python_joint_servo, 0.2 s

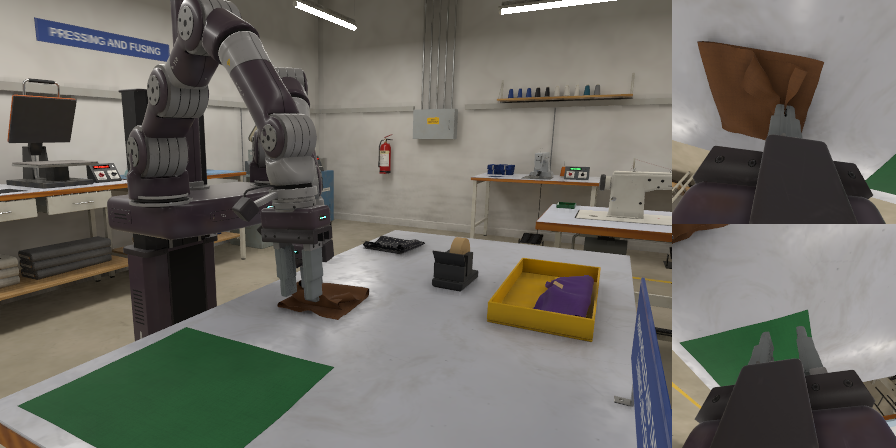R joints 15 44 -2 97 2 37 -106, 512 -302 970, 8 0 -100, 100 0 8, 36. L joints -44 54 10 74 -8 48 53, 411 -123 890, -1 15 -99, 5 -99 -15, 2. Torso joints 739. Base. Camera 910 -843 1195, -52 83 -19, 85 53 0
right.servo_j([0.254, 0.764, -0.040, 1.689, 0.038, 0.651, -1.857])
right.gripper.move(0.036)
left.servo_j([-0.776, 0.951, 0.171, 1.299, -0.138, 0.839, 0.922])
left.gripper.move(0.002)
torso.move(0.739)
base.move(0.000, 0.000, 0.000)

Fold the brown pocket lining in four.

left.servo_j([-0.763, 0.925, 0.188, 1.328, -0.089, 0.772, 0.878])
left.gripper.move(0.022)
